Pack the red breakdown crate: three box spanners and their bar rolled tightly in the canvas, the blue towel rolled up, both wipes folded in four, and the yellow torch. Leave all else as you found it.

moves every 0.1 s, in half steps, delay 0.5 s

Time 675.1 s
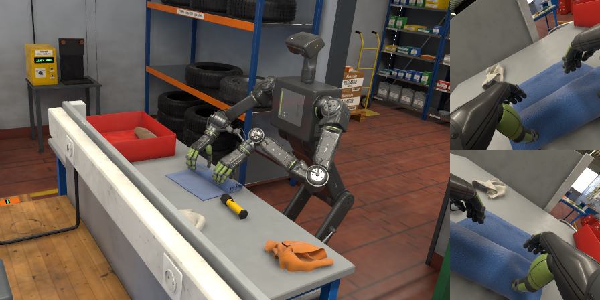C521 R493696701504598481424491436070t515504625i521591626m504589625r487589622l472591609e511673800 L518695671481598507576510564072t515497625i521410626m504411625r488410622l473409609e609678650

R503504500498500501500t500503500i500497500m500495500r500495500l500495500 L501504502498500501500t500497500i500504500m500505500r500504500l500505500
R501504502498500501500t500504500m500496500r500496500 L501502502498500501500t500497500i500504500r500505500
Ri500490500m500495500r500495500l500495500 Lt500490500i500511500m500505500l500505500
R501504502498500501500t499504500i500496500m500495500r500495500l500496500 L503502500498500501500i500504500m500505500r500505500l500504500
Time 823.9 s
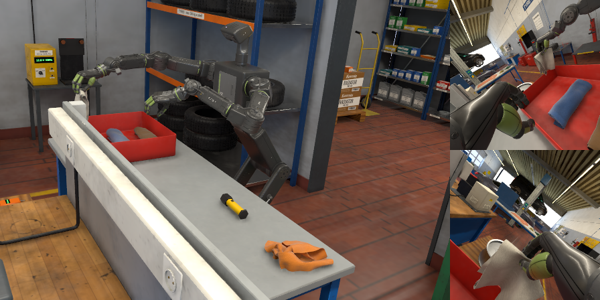C521 R339641769465587464441450437000t516544622i521559626m504560625r487553622l473555609e421611858 L435647732460590516592538513032t515477624i521430625m504430626r487429622l473427609e544640704

R491496543500506500500e499490527 L482498522500506500500 B500500515
R489496547500506500500 L479498525498506501500 B500500517
R490498552500506500500 L477498529498508501500 B500500518
R489498556500508500500 L476496530500508500500 B500500519
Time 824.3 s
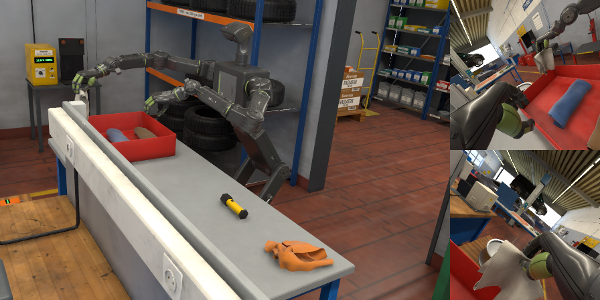C521 R339641769465587464440450437000t516544622i521559626m504560625r487553622l473555609e420611859 L434647732461591516592538513032t515477624i521430625m504430626r487429622l473427609e543640705

R487498560500510500500 L474498531500508500500 B500500521
R486496563500510500500 L472498533500508500500 B500500522
R485498564500508500500 L471498534501510502500 B500500522
R483496565500508500500e502492540 L471498534501510502500 B500500523
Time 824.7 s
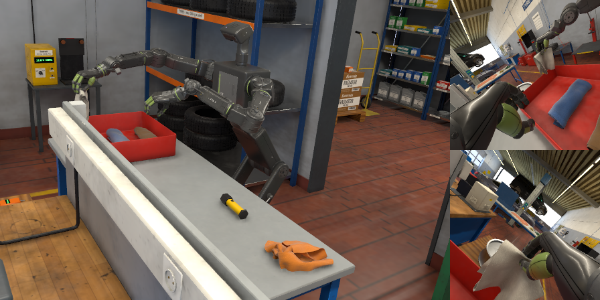C521 R339641769466587464440450437000t516544622i521559626m504560625r487553622l473555609e419608860 L434647732461591516592538512032t515477624i521430625m504430626r487429622l473427609e544640707

R485496567500510500500 L471498534500508500500 B500500523
R486496565500510500500 L472496536500508500500 B500500524
R486498565500510500500 L471496537498510501500 B500500524
R486498565501510502500 L471498534498510501500 B500500523
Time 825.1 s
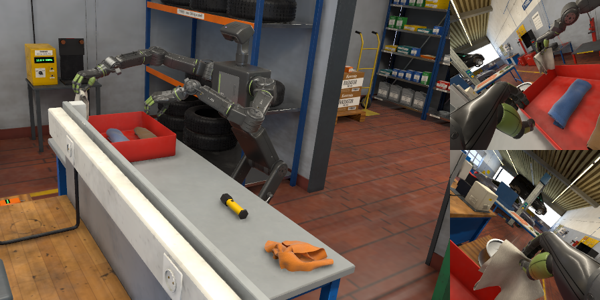C521 R339641770465587464440450437000t516544622i521559626m504560625r487553622l473555609e416606863 L434647732461591516592537512032t515477624i521430625m504430626r487429622l473427609e544640709

R485498564501510502500 L472498533500510500500 B500500522
R487496560500508500500 L474498531500508500500 B500500522
R488496559500508500500 L476498530501508502500e468494511 B500500522
R489496556500508500500 L477498529501508502500e474492509 B500500520
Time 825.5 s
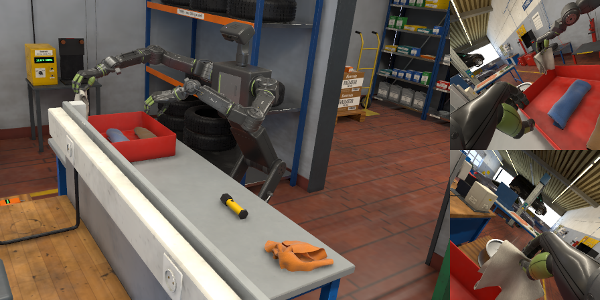C521 R339641770466586463440450438000t516544622i521559626m504560625r487553622l473555609e414605865 L434647732461591516592537513032t515477624i521430625m504430626r487429622l473427609e545640712

R489496550500508500500 L477498526500508500500e470496511 B500500519
R491498546500506500500 L480498526500506500500e470500511 B500500517
R491498543500506500500 L482496522500506500500 B500500515
R493498539502506499500 L485498520498506501500 B500500513
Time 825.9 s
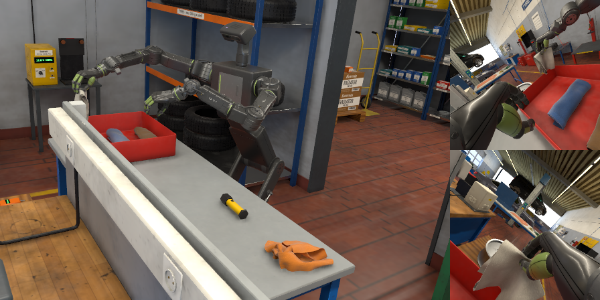C521 R339641770465586464440450437000t516544622i521559626m504560625r487553622l473555609e412605866 L434647732461591516592537512032t515477624i521430625m504430626r487429622l473427609e545640715

R495494532500504500500 L488496517 B500500512
R497496525500504500500e503496513 L490498513500502500500 B500500510
R498496520 L492498512500504500500 B500500508
R499496514500502500500 L496498508 B500500506
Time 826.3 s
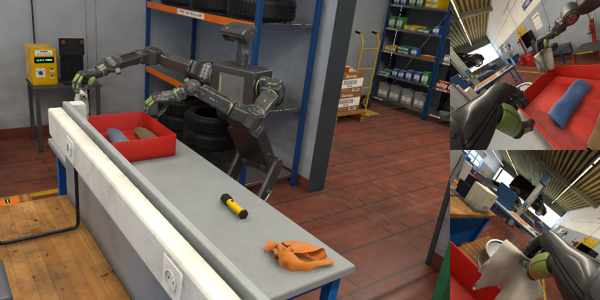C521 R339641770465586463441450437000t516544622i521559626m504560625r487553622l473555609e410606867 L434647732461591516592537512032t515477624i521430625m504430626r487429622l473427609e546639718

R500498510 L501498504
hold
hold
hold
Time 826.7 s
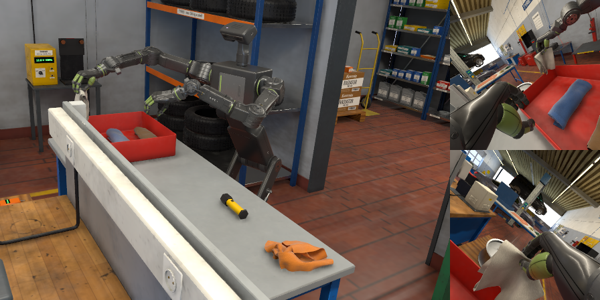C521 R340641770466587464440450437000t516544622i521559626m504560625r487553622l473555609e410607868 L434647732461591516592537513032t515477624i521430625m504430626r487429622l473427609e546639719

hold
hold
hold
hold
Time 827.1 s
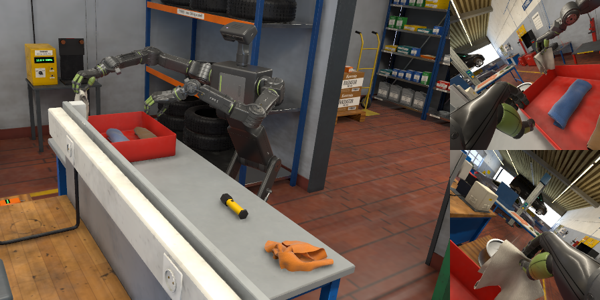C521 R339641770466587464440450437000t516544622i521559626m504560625r487553622l473555609e409607868 L434647732461591516592538512032t515477624i521430625m504430626r487429622l473427609e547639720

hold
hold
hold
hold
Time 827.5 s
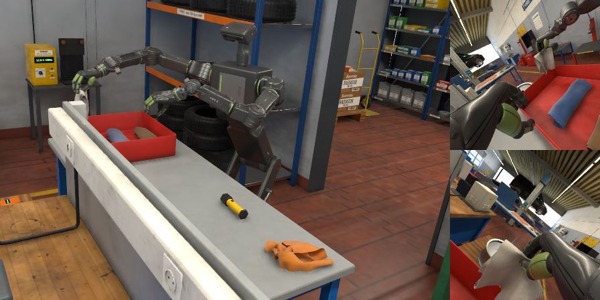C521 R339641770466587464440450437000t516544622i521559626m504560625r487553622l473555609e410607868 L434647732461591516592538512032t515477624i521430625m504430626r487429622l473427609e546639720

hold
hold
hold
hold
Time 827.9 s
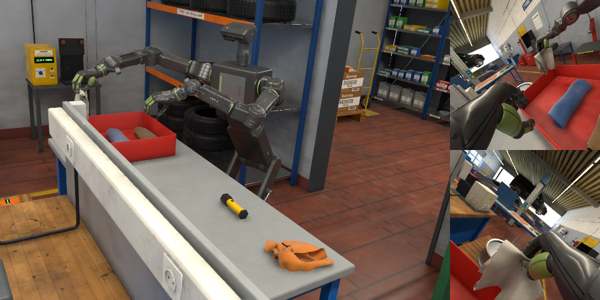C521 R339641770466587464440450437000t516544622i521559626m504560625r487553622l473555609e409607868 L434647732461591516592538512032t515477624i521430625m504430626r487429622l473427609e546639720

R487498490498498501500
R470498478497496503500e492514458
R463498471495494504500e492516449
R463500471495494504500
R464494472497496505500
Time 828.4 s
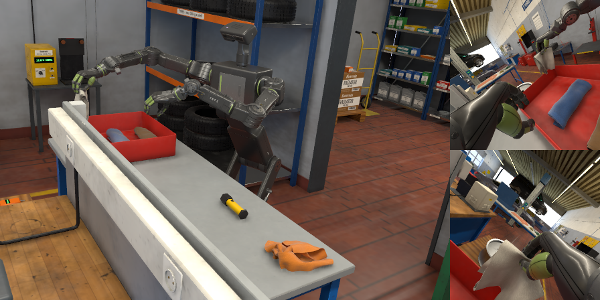C521 R339641770466587464440450437000t516544622i521559626m504560625r487553622l473555609e410607868 L434647732461591516592538512032t515477624i521430625m504430626r487429622l473427609e547639720

R466496474497496505500
R467500475495496504500
R470506478495496504500
R478512482497496505500
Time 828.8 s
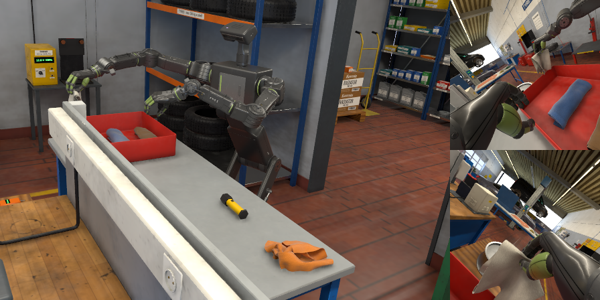C521 R333642766466586461443448437000t516544622i521559626m504560625r487553622l473555609e408609861 L434647732461591516592538513032t515477624i521430625m504430626r487429622l473427609e547639720

R484518487498496504500
R492524494498498504500
R500530497
R503532500497500503500
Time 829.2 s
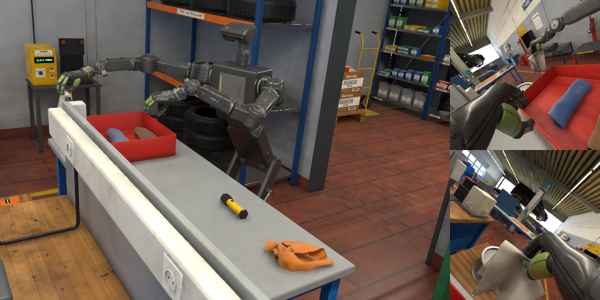C521 R323642759465583457446444436000t516545622i521559626m504560625r487553622l473555609e408615849 L434647732461591516592538512032t515477624i521430625m504430626r487429622l473427609e547639720

R507534502497500503500
R509534505497500503500
R512532506
R516528507497500503500
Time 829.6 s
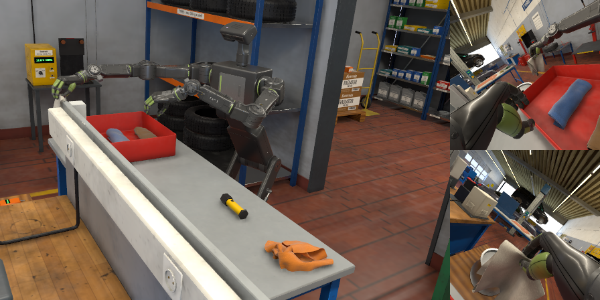C521 R319647756464582455449442436000t516545622i521559626m504560625r487553622l473555609e409622838 L434647732461591516592538512032t515477624i521430625m504430626r487429622l473427609e547639720

R520524509
R520522512498502501500
R523520512497502503500
R526518513
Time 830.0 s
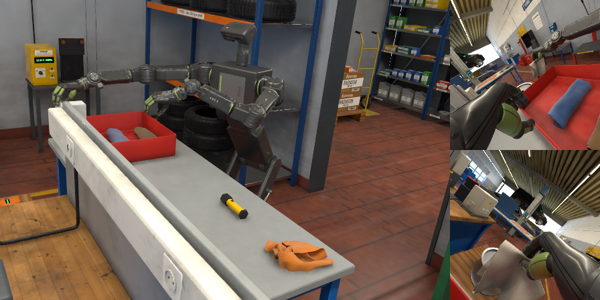C521 R319654756463580453450440437000t516545622i521559626m504560625r487553622l473555609e409628839 L434647732461591516592538512032t515477624i521430625m504430626r487429622l473427609e547639720

R527516514498500501500
R526514513497500503500
R526516513
R526516513498502501500
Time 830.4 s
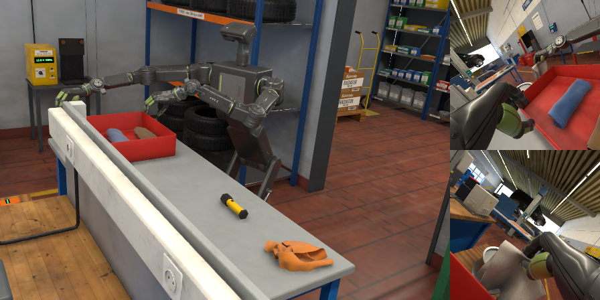C521 R322661758461579452450438439000t516545622i521560626m504560625r487553622l473555609e408631846 L434647732461591516592538512032t515477624i521430625m504430626r487429622l473427609e547639720

R526512513e497472513
R526512510500502500500e500482513
R524514511503504500500
R523514512
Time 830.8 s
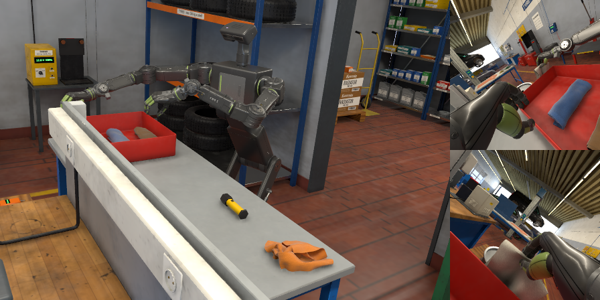C521 R326666761460577451451436440000t516545622i521560626m504560625r487553622l473555609e407631853 L434647732461591516592538512032t515477624i521430625m504430626r487429622l473427609e547639720

R522510511502504499500
R523514512502504499500
R522512511502504499500
R522512511502504499500
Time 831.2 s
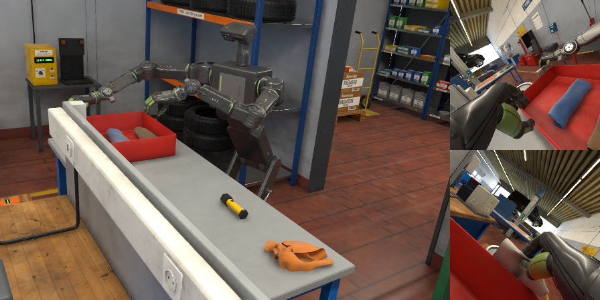C521 R330670763459577451450436442000t516545622i521560626m504560625r487553622l473555609e407626857 L434647732461591516592538512032t515477624i521430625m504430626r487429622l473427609e547639720

R522512511502504499500
R520514512502504499500
R520512512502504499500
R513506507
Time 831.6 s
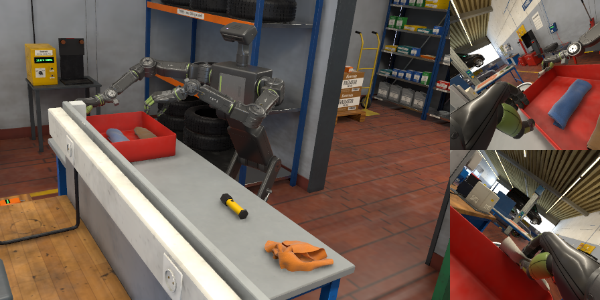C521 R334674766458578453448437442000t516545622i521560626m504560625r487553622l473555609e407621859 L434647732461591516592538512032t515477624i521430625m504430626r487429622l473427609e546639720

hold
hold
hold
hold
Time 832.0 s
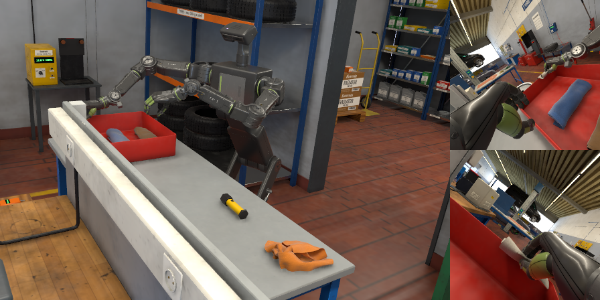C521 R339678769457579456445438443000t516545622i521560626m504559625r487554622l473555609e407619861 L434647732461591516592538512032t515477624i521430625m504430626r487429622l473427609e546639720

hold
R504494499
hold
hold
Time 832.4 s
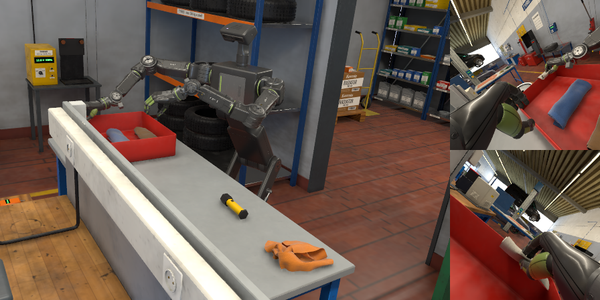C521 R340679769457579456445439444000t516545622i521560626m504559625r487554622l473555609e407619861 L434647732461591516592538512032t515477624i521430625m504430626r487429622l473427609e546639720

hold
hold
hold
hold
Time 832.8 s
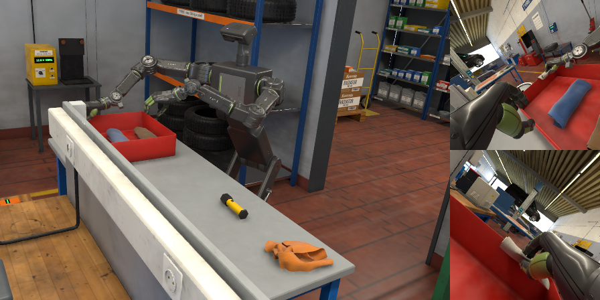C521 R340678769457579456445439444000t516545622i521560626m504559625r487554622l473555609e407619861 L434647732461591516592538512032t515477624i521430625m504430626r487429622l473427609e546639720

hold
hold
hold
hold
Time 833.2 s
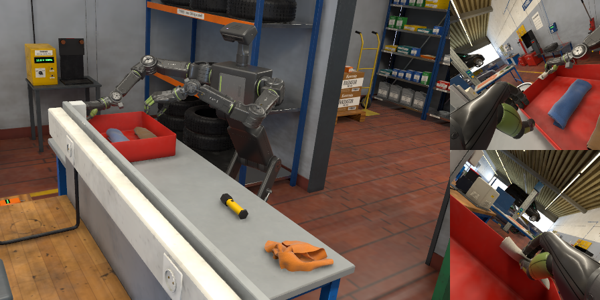C521 R340678769457579456445439444000t516545622i521560626m504559625r487554622l473555609e407619861 L434647732461591516592538512032t515477624i521430625m504430626r487429622l473427609e546639720

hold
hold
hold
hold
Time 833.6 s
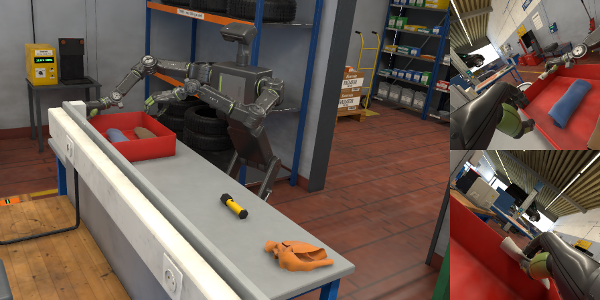C521 R340678769457579456445439444000t516545622i521560626m504559625r487554622l473555609e407619861 L434647732461591516592538512032t515477624i521430625m504430626r487429622l473427609e546639720

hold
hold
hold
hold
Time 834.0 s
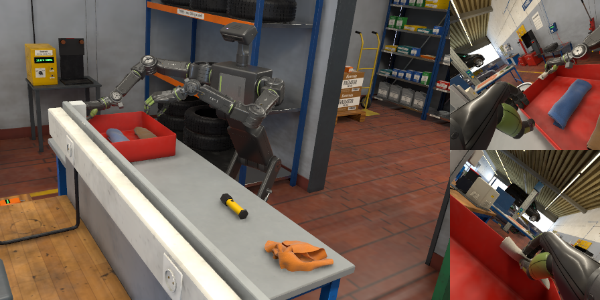C521 R340678769457579456445439444000t516545622i521560626m504559625r487554622l473555609e407619861 L434647732461591516592538512032t515477624i521430625m504430626r487429622l473427609e546639720

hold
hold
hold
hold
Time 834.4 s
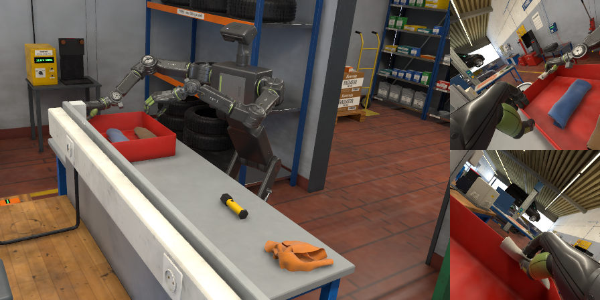C521 R340678769457579456445439444000t516545622i521560626m504559625r487554622l473555609e407619861 L434647732461591516592538512032t515477624i521430625m504430626r487429622l473427609e546639720

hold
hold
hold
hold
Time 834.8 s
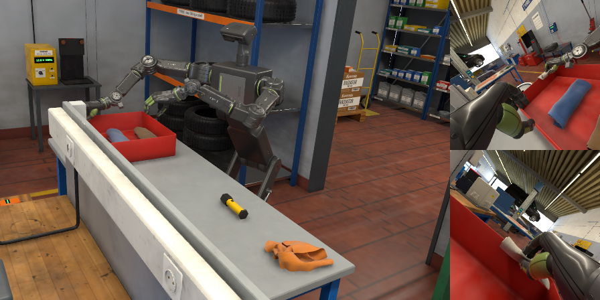C521 R340678769457579456445439444000t516545622i521560626m504559625r487554622l473555609e407619861 L434647732461591516592538512032t515477624i521430625m504430626r487429622l473427609e546639720

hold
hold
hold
R511504501498488501500
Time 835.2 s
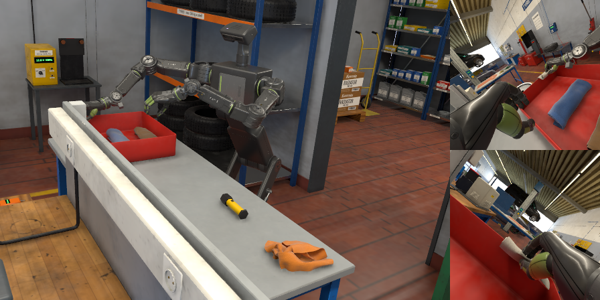C521 R340678769457579456445439444000t516545622i521560626m504559625r487554622l473555609e407619861 L434647732461591516592538512032t515477624i521430625m504430626r487429622l473427609e546639720

R517514502498474501500
R515516506499474498500
R510510510502484499500e507556528
R504506512501490502500e505540516
R503504507500490503500e500506497
R510504502500486500500
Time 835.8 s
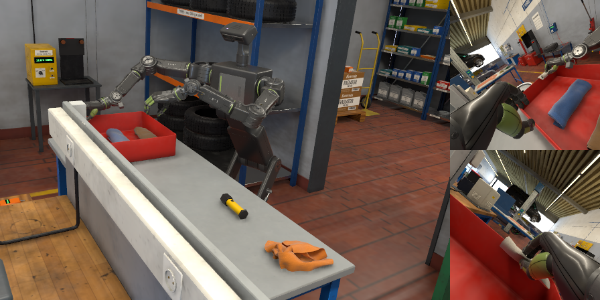C521 R340678768458579455446438443000t516545622i521560626m504559625r487554622l473555609e407621862 L434647732461591516592538512032t515477624i521430625m504430626r487429622l473427609e546639720

R517508502503482497500
R521516506506482495500
R519516508509486495500
R518516509512490496500
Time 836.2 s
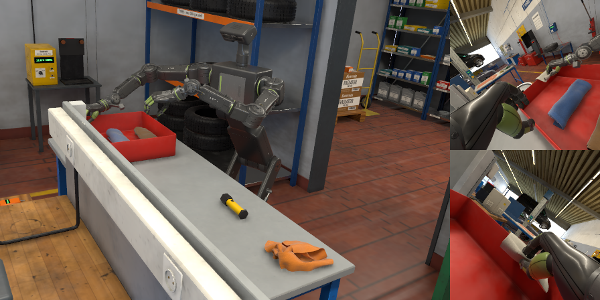C521 R342682770465579449456438435000t516545622i521560626m504559625r487553622l473555609e408632868 L434647732461591516592538512032t515477624i521430625m504430626r487429622l473427609e546639720

R518516509513494494500
R519516508515498493500e498490494
R519516508515502493500
R518516509513506494500
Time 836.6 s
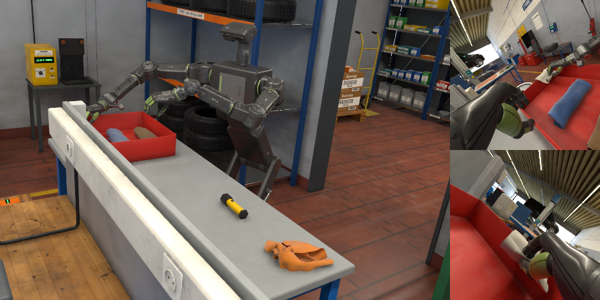C521 R344685771473580447463441429000t516545622i521560626m504559625r487553622l473555609e408627865 L434647732461591516592538512032t515477624i521430625m504430626r487429622l473427609e547639720

R519514508513508494500
R519514508512512493500
R519514508511518494500
R522516508511520494500
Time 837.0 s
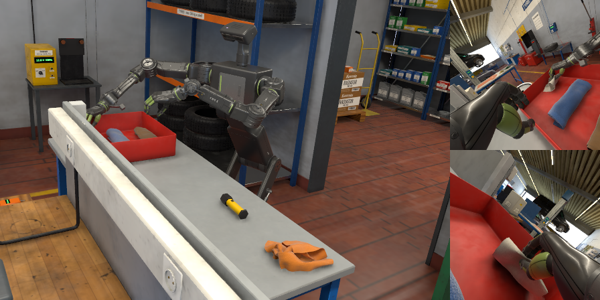C521 R348690773479586454465450421000t516545622i521559626m504559625r487553622l473555609e407623864 L434647732461591516592538512032t515477624i521430625m504430626r487429622l473427609e547639720

R522514511509522495500
R520508509506522495500
R519506510505522496500
R518504509503520497500
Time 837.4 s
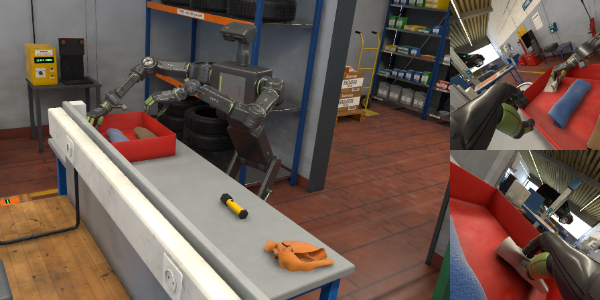C521 R351694775481591464457459419000t516544622i521559626m504559625r487553622l473555609e407621865 L434647732461591516592538512032t515477624i521430625m504430626r487429622l473427609e546639720

R518504509502518499500
R516502507502516499500
R516502507502516499500
R515500506502514499500
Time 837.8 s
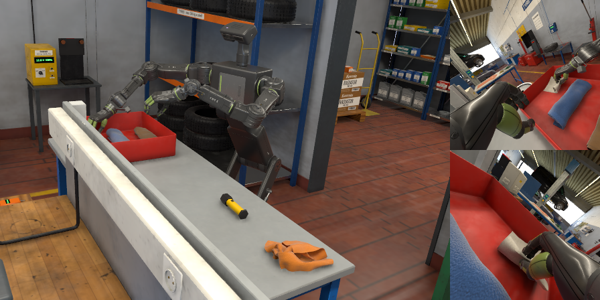C521 R355698777480594474443467425000t516544622i521559626m504559625r487553622l473555609e408629870 L434647732461591516592538512032t515477624i521430625m504430626r487429622l473427609e546639720

R509500505502510499500
hold
hold
hold
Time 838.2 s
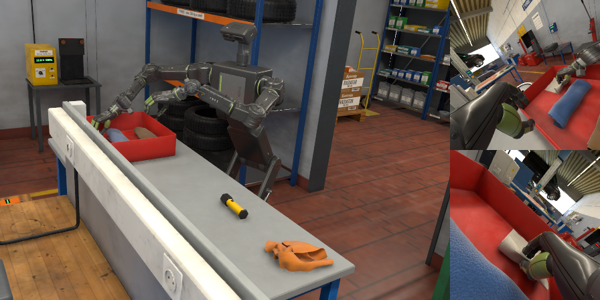C521 R358699779478595479432470433000t516544622i521559626m504559625r487553622l473555609e409632872 L434647732461591516592538512032t515477624i521430625m504430626r487429622l473427609e546639720

hold
R507498502492500509500
R509500505485500517500t502518492i499485494m501492497
R511502507487500516500t502514494i499487495m501493497
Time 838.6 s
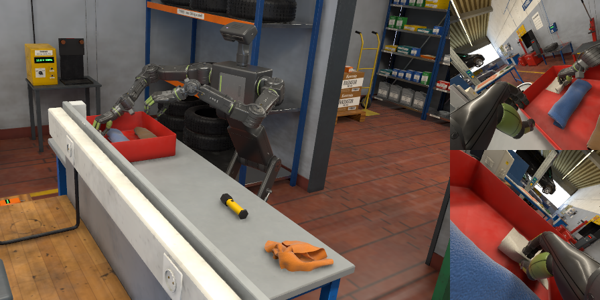C521 R360700780478596481427471438000t516544622i521559626m504559625r487553622l473555609e409632873 L434647732461591516592538512032t515477624i521430625m504430626r487429622l473427609e546639720

R507500502490500510500t501512495i500488496
R504498499t501508497i500490497m500495498r500501500l499501500
Rt500497501i500496499m500498499r500505500l499505500
R500496497t499491502i500500499m500500499r500507500l500505500
R500496497t499488502i500503500m500503500r500508500l499508500
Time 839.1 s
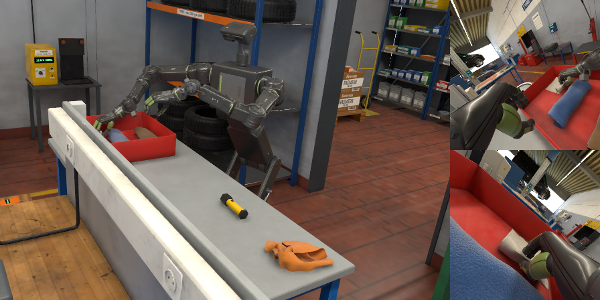C521 R360700781471592475430461440000t516544622i521559626m504560626r487553622l473555609e410634875 L434647732461591516592538512032t515477624i521430625m504430626r487429622l473427609e546639720

R500496497502500499500t499488502i500505500m500504500l500506500
Ri500505500m500505500r500505500l500506500
R502496499505500496500t500497500i500503500m500503500l501504500
R503494497508500494500t500498499i500503500m500503500r500503500l500504500
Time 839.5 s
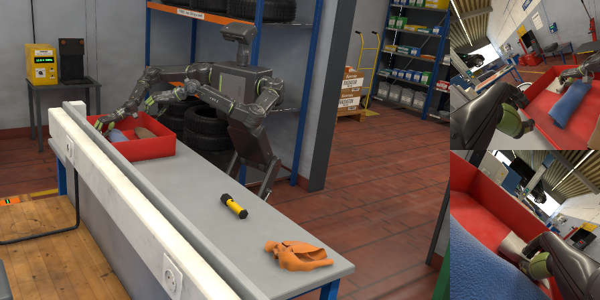C521 R360700780468591472431458441002t516542623i521559626m504559625r487556622l472557609e410636876 L434647732461591516592538512032t515477624i521430625m504430626r487429622l473427609e546639720

R504492499510498490500
R508490504511498486500t500498500i500503500m500502500r500502500l500503500
R509486505511500486500
R509482505513502487500t500498500m500502500r500502500
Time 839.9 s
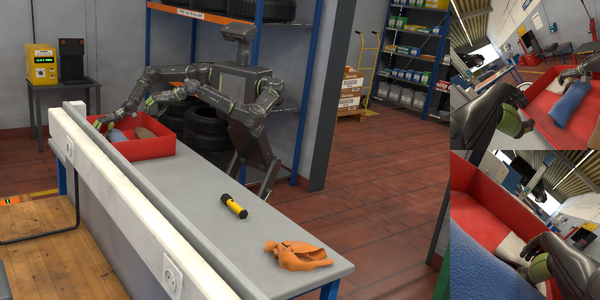C521 R360700780469591473430459441018t515529625i521563625m504563625r487563622l472565609e410636875 L434647732461591516592538512032t515477624i521430625m504430626r487429622l473427609e546639720

R511478504511500488500
R512474506508500491500t500498500i500501500r500502500l500501500
R511468507506500495500m500501500
R512464506503500497500i500501500m500501500l500502500
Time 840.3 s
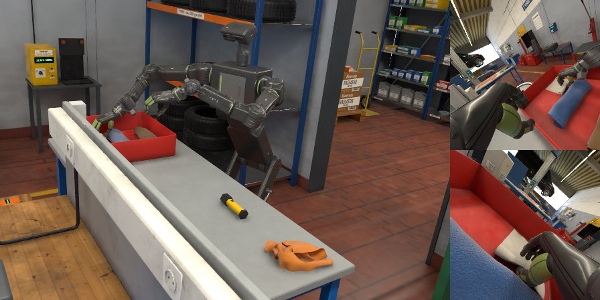C521 R361699780477595480428470438023t515528624i521566625m504566625r487566622l472569609e410633874 L434647732461591516592538512032t515477624i521430625m504430626r487429622l473427609e546639720

R514462504i500501500l500501500
R512458506t501499500i500501500m500501500r500501500l500501500
R514454504498500501500
R515452503497500503500i500501500m500501500l500501500
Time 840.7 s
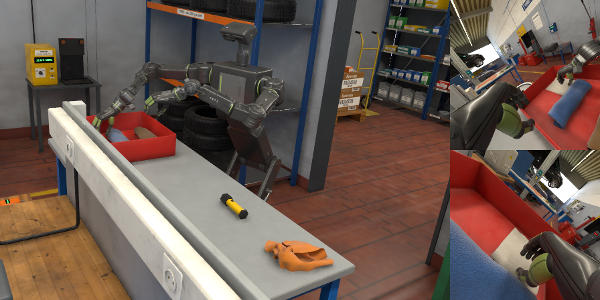C521 R363695781485598487425480436026t514526624i521567625m504567625r487568622l472570609e409629873 L434647732461591516592538512032t515477624i521430625m504430626r487429622l473427609e546639720

R515448503498500504500t500499500
R515446503498500504500i500501500m500501500r500501500l500501500
R515448503495500504500
R517446505495500504500t500499500i500501500m500501500l500501500
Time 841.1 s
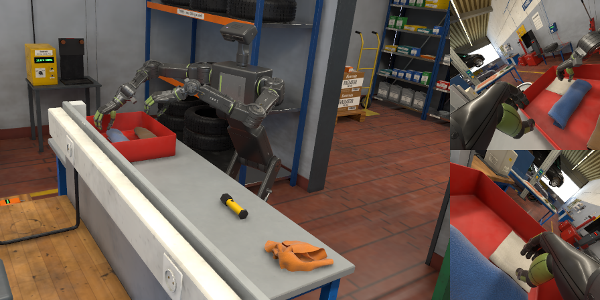C521 R365686782485598488425481436028t515525624i521568625m504568625r487569622l472571609e410627876 L434647732461591516592538512032t515477624i521430625m504430626r487429622l473427609e546639720

R517446505498500504500
R515450503498500504500
R511468501
hold
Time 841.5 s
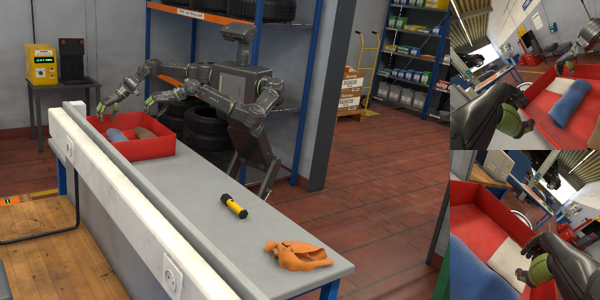C521 R368676783483597486426478437030t515524624i521569625m504569625r487570622l472572609e410625879 L434647732461591516592538512032t515477624i521430625m504430626r487429622l473427609e546639720

hold
hold
hold
hold
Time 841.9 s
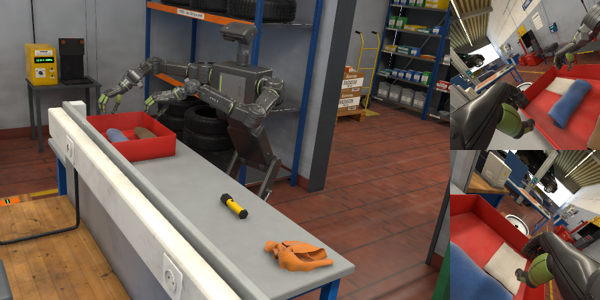C521 R371665783480597484427474437031t515524624i521570625m504570625r487570622l472572609e411623882 L434647732461591516592538512032t515477624i521430625m504430626r487429622l473427609e546639720

R504498499
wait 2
R503498500
hold
R509498498t500499500i500501500m500501500r500501500l500501500 L509498498
R538498487497496503500e499496496 L535502487500496500500
